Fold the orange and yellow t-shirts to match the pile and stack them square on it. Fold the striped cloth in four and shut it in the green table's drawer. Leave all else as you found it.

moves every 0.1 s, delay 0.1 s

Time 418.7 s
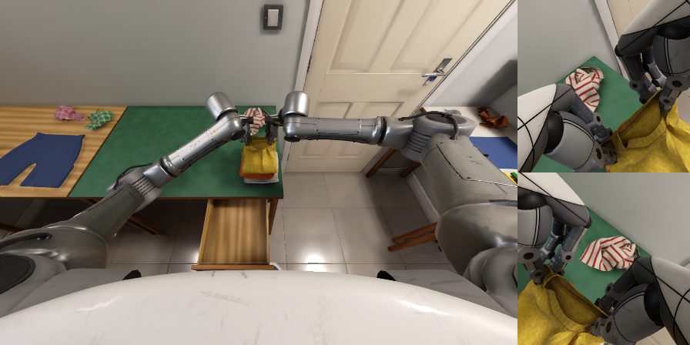C555 R507634384488598484475512596000t517541634i526555636m505556636r489551631e598572323 L483634382513598485480488403000t517460635i526447635m507444637r489448631e408609309 E500556

Rt505539480 Lt502478492
R500501500t505539480 L500502500t502478492
R500505502t505539480 L500505502499500500500t503478492
R500509504499501500500t505539480 L501509504498500500500t503478492
R501512505498501500500t505539480 L501512506498500500500t503478492
R501514506498500499500t505539480 L501515506498499501500t502478492
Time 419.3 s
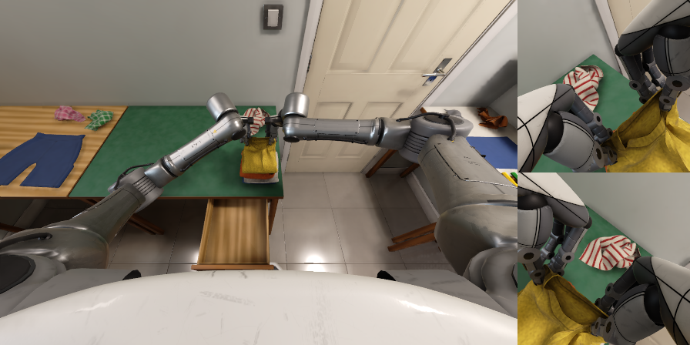C555 R507636385488598484475513596000t517541634i526555636m505556636r489551631e597573323 L483636384513598484480487403000t517460635i526447635m507444637r489448631e408609309 E500556

R500515505t505539480 L501515505t502478492
R500515504499500500500t505539480 L500515504499500500500t503478492
R500515503499500500500t505539480 L500515504499500500500t503478492
R500513503499500500500t505539480 L500513503499500500500t503478492
R499512502t505539480 L500511502t503478492
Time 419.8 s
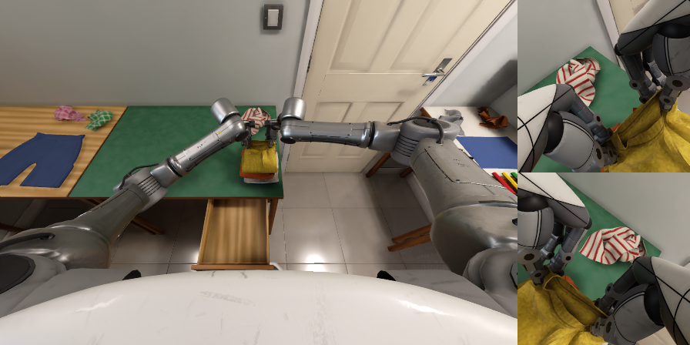C555 R508644388489597481475516596000t517541634i526555636m505556636r489551631e594576324 L483645387512597481481483403000t517460635i526447635m507444637r489448631e411610309 E500556

R500508501t505539480 L500508500t503478492
Rt505539480e496498503 Lt503478492
Rt505539480 Lt503478492
Rt505539480 L499499499t503478492
Rt505539480 Lt503478492
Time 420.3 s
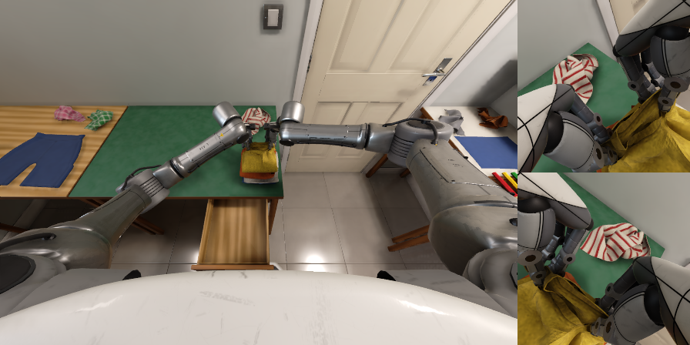C555 R507648389489597480475517596000t517541634i526555636m505556636r489551631e592577324 L483648387512597480481483403000t517460635i526447635m507444637r489448631e412611308 E500556

Rt505539480 Lt503478492
Rt505539480 Lt503478492
Rt505539480 Lt503478492
Rt505538480 Lt503478492
Rt504532485i495484492m501491495r500504501 L500499499t502483494i497507497m500504497r500497501
R500499500t500509496i498502499m501507499r500513501 L500499500t499499498i500491501m500490499r500488501
R500499501501500500500t497484500i500524501m501520500r500523501 L500499501501500500500t497516499i500475502m500479500r500475502
R500499502502500500500t496476500i499525500m500523500r500523500 L501499502502500500500t497521499i501472500m500475500r500476500
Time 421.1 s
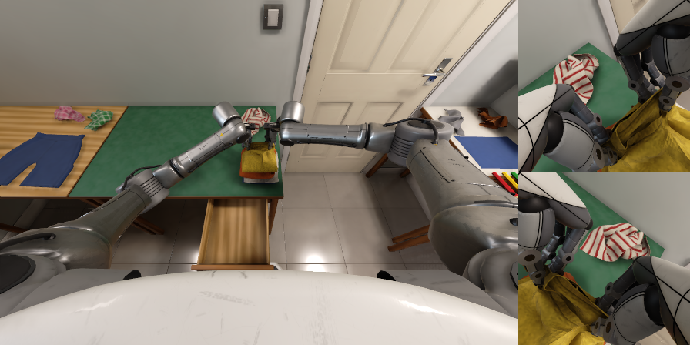C555 R508648389489597480475516596000t517542634i526556636m507559636r489557632e592577324 L483648388512597480481483403001t517461635i526446635m507442636r489444632e412611309 E500556

R499500502502500500500t496475500i499522499m500519499 L501499502502500500500t497519500i499479499r500485499
R499499501502500501500t498489500i499509499m500509499r500510499 L500499501502500500500t499509500i499489498r500491498
R499499501t500498500 L500499501502500499500i499496499
R500499501502500500500 L500499501502500499500
R499499501502500500500 L500499502502500500500
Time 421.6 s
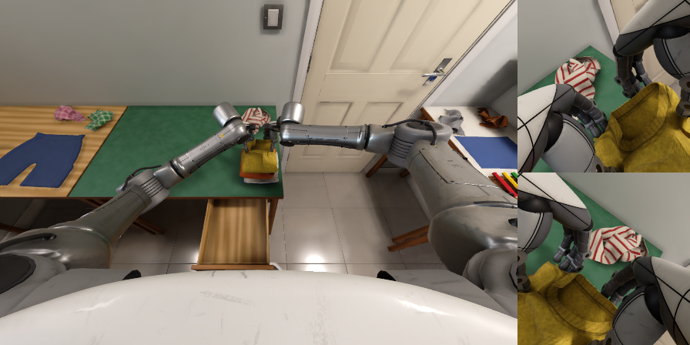C555 R507648390488598483475514596050t513518634i525583635m507584635r489583631e592578324 L483648389512598483481486403049t513482634i525417635m507417636r489417631e412611308 E500556

R499500501502500500500 L500499502502500500500
R499499502502500501500m500499500 L501499501502500499500
L500499501502500499500t500499500
R500499501502500500500 L500499501502500500500
R500500501502500500500 L500499502502500500500
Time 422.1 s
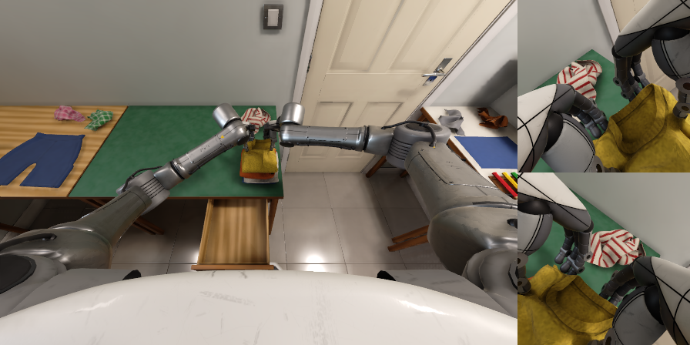C555 R507648392487598486475510596048t513518634i525583635m507583635r489584631e592579323 L484648391513598487480489403049t513482634i525417635m507417636r489416631e412611308 E500556

R499500501 L501499502502500500500
R499499501502500501500 L501499501502500500500
R499499501 L500499500
R500499500
hold
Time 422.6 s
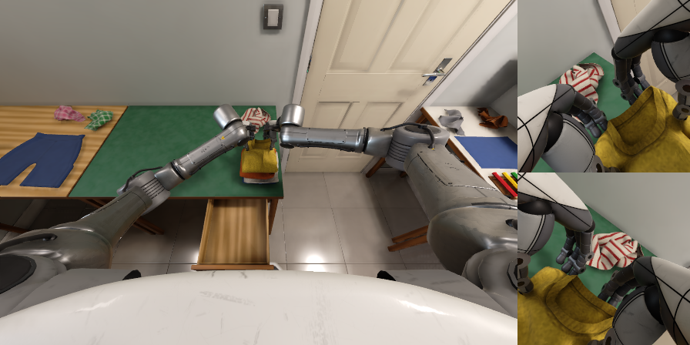C555 R507648393487598489475508597048t513518634i525583635m507583635r489584631e592580323 L484648392513599489480492402048t513481634i525417635m507417636r489416631e412612308 E500556

hold
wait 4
R500496503 L500495503500500499500
R500493507499500500500 L500492508
R500489509 L499488511
R500487509 L499487510e502487512
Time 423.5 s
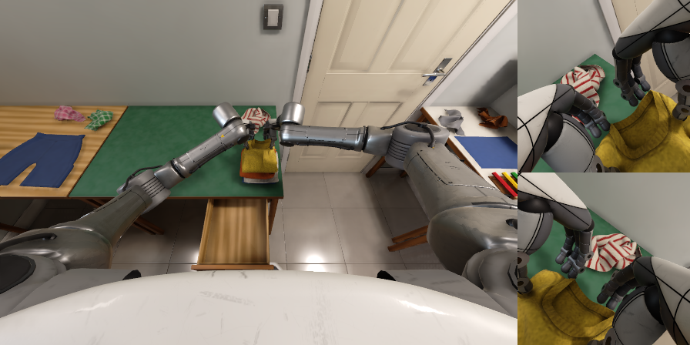C555 R507647395487598489475508597048t513518634i525583635m507583635r489584631e592579324 L484647394514598489480492402048t513481634i525417635m507417636r489416631e413611309 E500556

R501483510500500499500 L498483510
R502481510 L497481509
R503480510501499500500 L496481510501501500500
R504481510502497500500 L495482510501502501500
R505482510502495499500 L493482510502504501500
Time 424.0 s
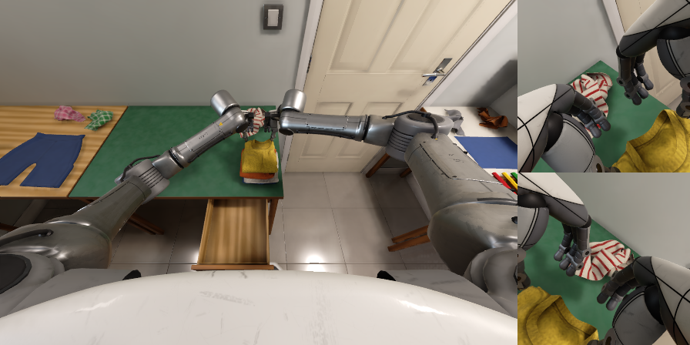C555 R508639400487598488475508596048t513518634i525583635m507583635r489584631e591573326 L483639399514598489480492402048t513481634i525417635m507417636r489416631e413605314 E500556

R506482510503495499500 L491481510503504501500
R507483510503495499500 L488483510503504501500
R508484509503495499500 L486484510503504501500
R508485509503494499500 L485486509503504501500
R508486508503494499500 L483487509503504501500
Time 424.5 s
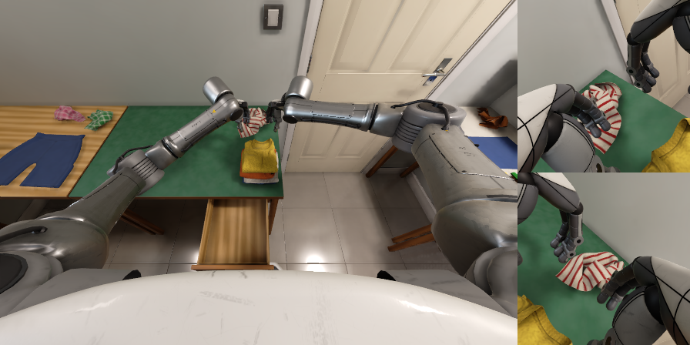C556 R511631406490599492466505594048t513518634i525583635m507583635r489584631e592567327 L478631405511599493473496404048t513481634i525417635m507417636r489416631e410599317 E500556

R509489507503495499500 L484488508503503501500
R508489506503496499500 L484489507503503501500
R508491505502497499500 L485491506502503501500
R506493504502497499500 L487493505502502501500
R504496502 L492496502
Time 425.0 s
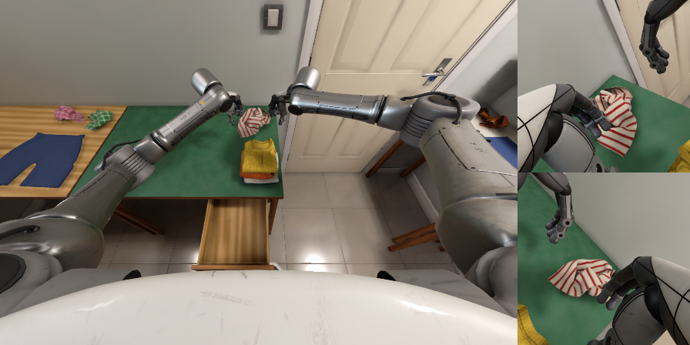C556 R515626410492600496458501591048t513518634i525583635m507583635r489584631e594563327 L469626410509600497467500405048t513481634i525417635m507417636r489416631e405595318 E500556

L497498500
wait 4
L500499498
hold
L500499498
hold
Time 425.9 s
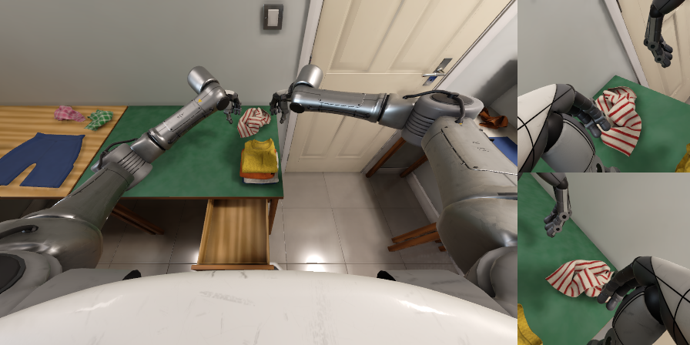C556 R516625411493600496457500590048t513518634i525583635m507583635r489584631e594562327 L467625410508600498467501406048t513481634i525417635m507417636r489416631e404594318 E500556

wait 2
B506501500
B515503501
B526505501
B534506502
B541507502
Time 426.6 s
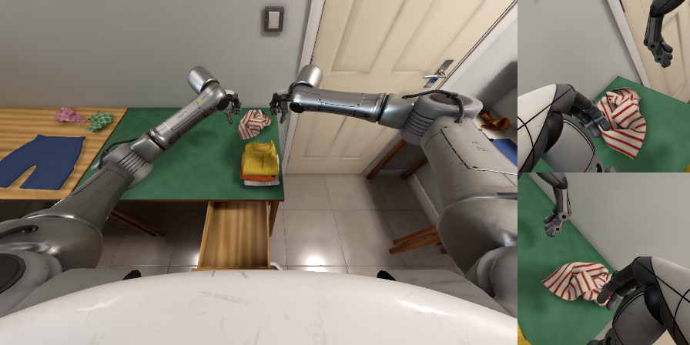C555 R516625412492600497457500590048t513518634i525583635m507583635r489584631e594563329 L467624411508600498467501406048t513481634i525417635m507417636r489416631e404594320 E500556

B544508502
B543508502
B539507502
B533506502
B524505501
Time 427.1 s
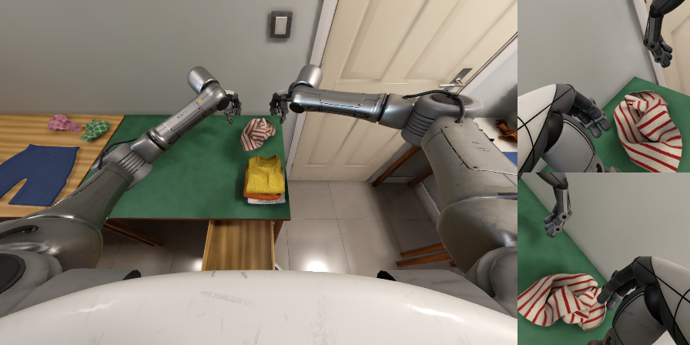C556 R516625411493600496457500590048t513518634i525583635m507583635r489584631e594562328 L468625410508600497467500406048t513481634i525417635m507417636r489416631e403594318 E500556

B513503501
hold
L501497496
hold
hold
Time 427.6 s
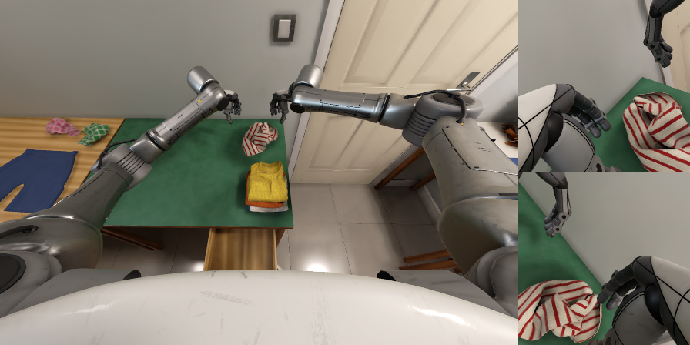C556 R516625410493600497457500590048t513518634i525583635m507583635r489584631e595562327 L467625410508600498467501406048t513481634i525417635m507417636r489416631e403594317 E500556

hold
hold
hold
hold
hold
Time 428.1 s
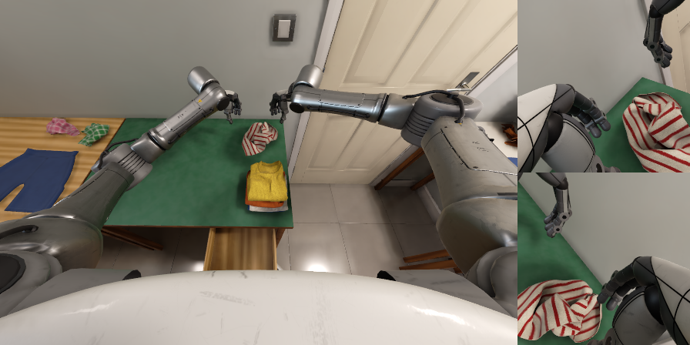C556 R516625411493600496457500590048t513518634i525583635m507583635r489584631e594562327 L468625410508600497467500406048t513481634i525417635m507417636r489416631e404594317 E500556

hold
R503500502499501503500t500502500i500498500m500498500r500498500 L505500496500501500500t500498500i500502500m500503500r500502500
R505500506498503507500t501505500i500495500m500496500r500495500 L510500492501502501500t501495500i500505500m500506500r500505500
R508502508497504510500i500495500m500496500r500495500 L514502489501504501500t501495500
R509504509497505511500t501504500i500495500m500496500r500495500 L515504488501504501500t501496500i500505500m500504500r500504500
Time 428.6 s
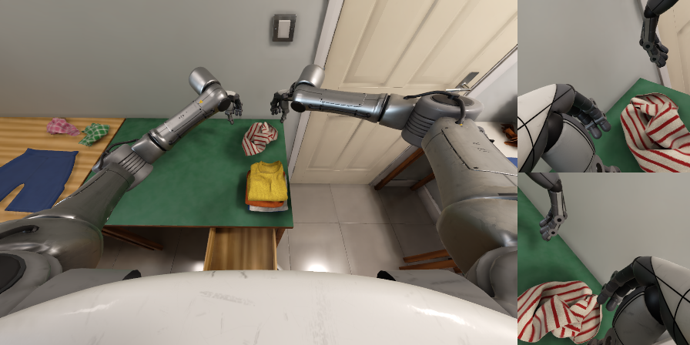C556 R517625412488599495459500591044t514520634i525581635m507581635r489581631e595563327 L469625409508600498466501406044t514479634i525419635m507420636r489419631e404595317 E500556

R509506509496506513500t501504500i500495500m500496500r500495500 L515507488501505502500t500493499i499504500m500503499
R508509509496506514500t501504500m500496500 L516509488501505502500t500499500i500501500m500501500
R507512509496506515500m500499500 L516513488501505502500
R506515508496507515500t501513497i499493498m500497499 L515516488501505501500
R505518507496507515500t499500500i500499500m500501500 L512519489501506501500
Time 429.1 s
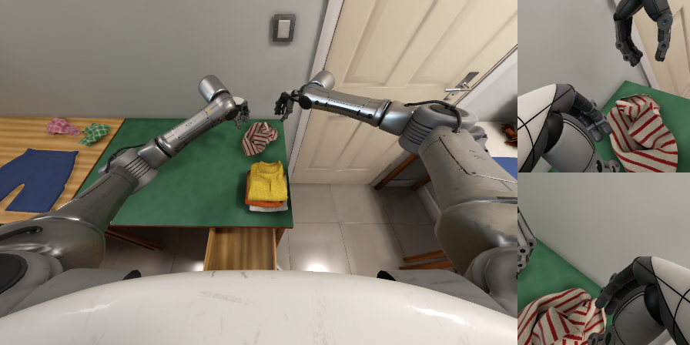C556 R520629417465593490468498595032t515527634i525574635m507575635r489574631e596569325 L477630404505600499458501409034t515474634i525423635m507424636r489423631e406598316 E500556

R504520505495507516500t500506499i500496500m500498500 L510520491501506502500
R504521504495507516500t499495501i501503501m500500501 L508521494501506502500
R503522502496507515500 L506522495501505502500
R501523500496506513500 L503523496501504501500
R498523499497504512500i500501500 L501523497501503500500
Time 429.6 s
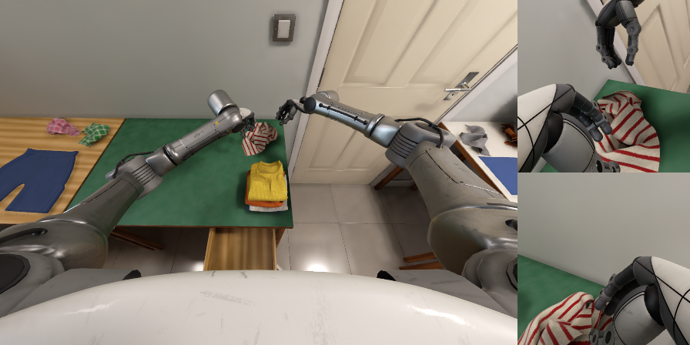C556 R521639421440579488480499598027t515530634i525572635m507574635r489574631e593580322 L482640400501600501449501414035t514475634i525423635m507424636r489423631e409603314 E500556

R493523499498503510500 L500525499501502500500
R489525499499503509500 L500527499
R488524498499502507500 L500526499
R489521497499502506500 L499521499
R493512497 L499512500
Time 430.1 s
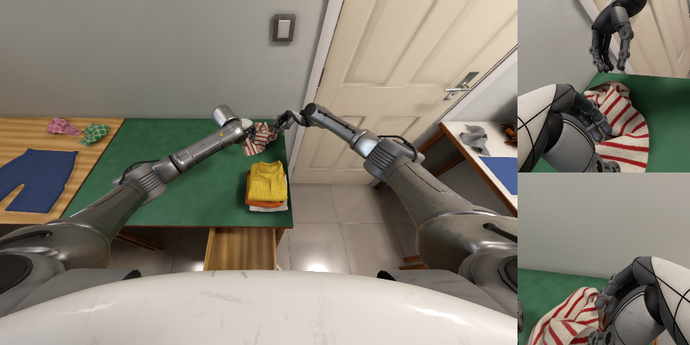C556 R518652421426566489485500599029t515528634i525573635m507574635r489574631e583592321 L483654400501600501446502416035t514475634i525423635m507424636r489423631e411607311 E500556

L500504499
hold
L500499498
hold
hold
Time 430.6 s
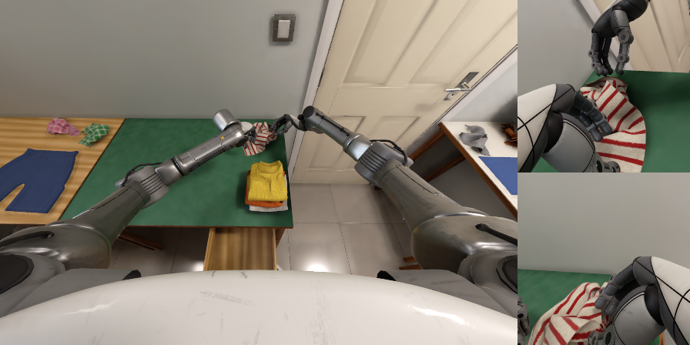C555 R516655421424564489486500599029t515528634i525573635m507574635r489574631e579594321 L483657400501600502447502416035t514475634i525423635m507424636r489423631e412608310 E500556

R499497498
R499497497 L499499499
R499497497
hold
hold
R497500498 L500501499
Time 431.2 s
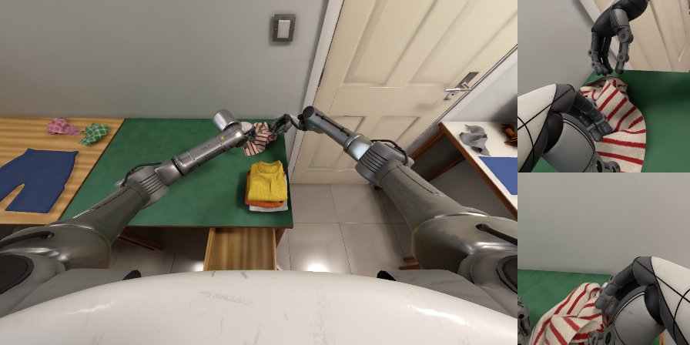C555 R516655421424564489486500599029t515528634i525573635m507574635r489574631e580594320 L482657400501600502447502416035t514475634i525423635m507424636r489423631e412608310 E500556

R495502498 L500503499
R494504498 L500506499
R494506498 L500507499
R492506498501500500500 L500507499
R492506498 L500506499
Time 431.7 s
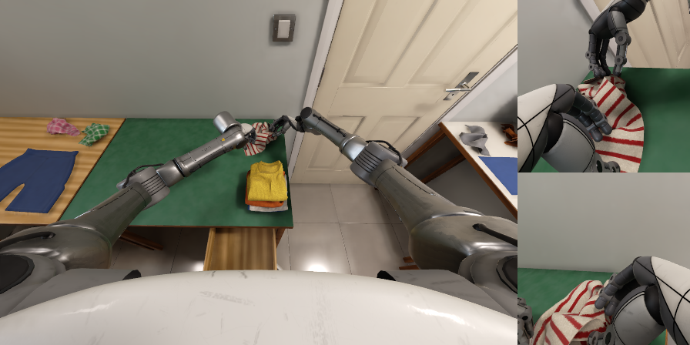C556 R513658421424564489486500599029t515528634i525573635m507574635r489574631e577595321 L483660400501600501447502416035t514475634i525423635m507424636r489423631e413609310 E500556

R494505498 L499506499500499500500
R494504497 L500505499
hold
hold
hold
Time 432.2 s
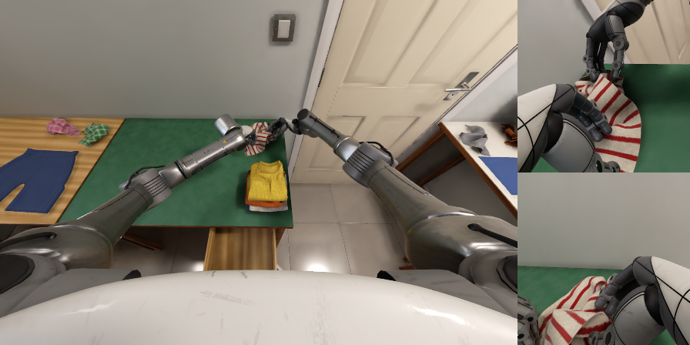C556 R511660421424564490486500599029t515528634i525573635m507574635r489574631e572596321 L483663400501600501447502415035t514475634i525423635m507424636r489423631e414610309 E500556

hold
hold
hold
R500497497
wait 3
Rt500502500i500497500m500496500r500497500 L500501499
Rt501504500i500495500m500495500r500495500 L500503499
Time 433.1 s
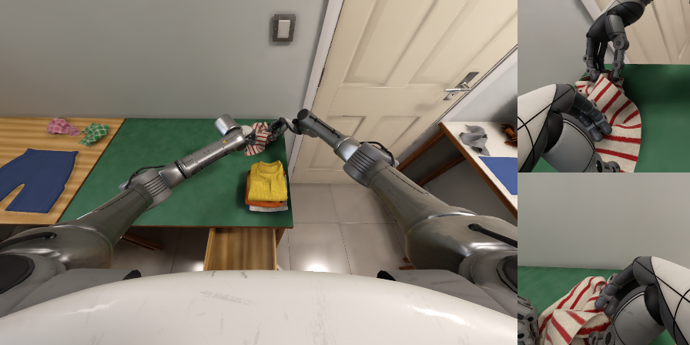C555 R511660421424564490486500599029t515528634i525573635m507574635r489574631e572596321 L483663400501600501447502415035t514475634i525423635m507424636r489423631e414610309 E500556

Rm500495500r500495500 L500504499
R499497497t500503500i500495500m500495500r500495500 L500504499
Rt500503501i500495500m500495500r500495500 L500505499
R500497497i500495500m500495500r500495500 L500506499
Rt501504500i500495500m500494500r500495500 L500505499
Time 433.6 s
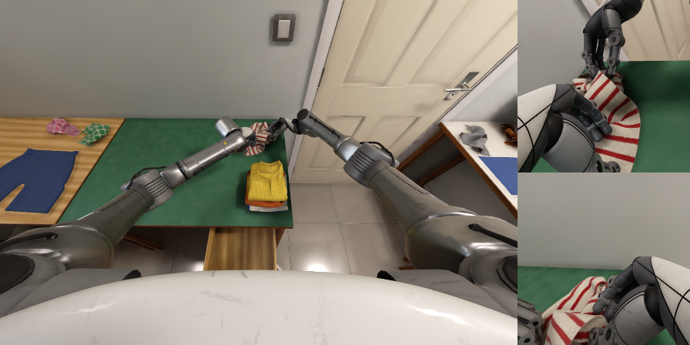C555 R510660421424564490486500599016t516533634i525565635m507565636r489566631e572596321 L483666401501600501447502415035t514475634i525423635m507424636r489423631e414611309 E500556

R500497497t501506500i500495500m500494500r500495500 L500505499501501500500
Rt501506500i500495500m500494500r500495500 L500504499
Rt501505500i500494500m500494500r500495500 L500504499
Rt501505500i500494500m500494500r500495500
Rt501505500i499494500m500494500r500495500
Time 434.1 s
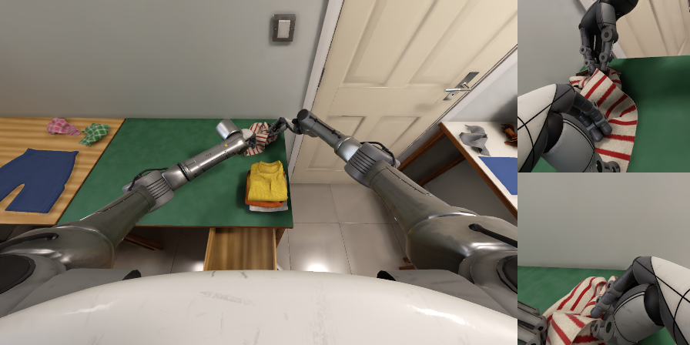C555 R511660421424564490486500599000t517541635i525557636m507556636r489558632e573596321 L483669401501600502446502416035t514475634i525423635m507424636r489423631e415612308 E500556

Rt501506500i499494499r500494500
Rt501508500
Rt501511497i499494498m499495498
Rt503526489i496486494m499491495
Rt505539480i493478490m498487492
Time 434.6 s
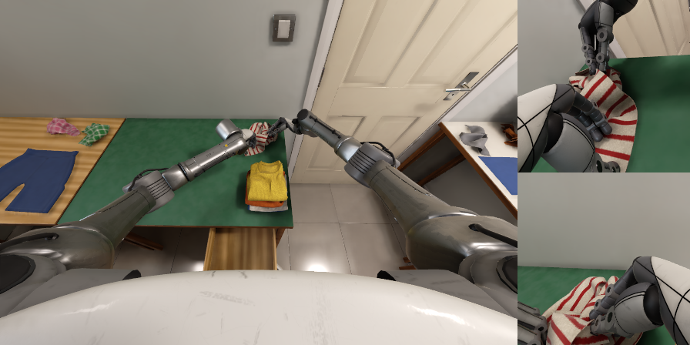C555 R511660421424564490486500599000t517542636i526554636m507553637r489551632e573596321 L483669401501600502446502416035t514475634i525423635m507424636r489423631e415612308 E500556

Rt506542478i493477489m498487492
Rt505540478
Rt505540479
Rt505540479
Rt505540479
Rt505540478 L500500499
Rt505540478 L500501499
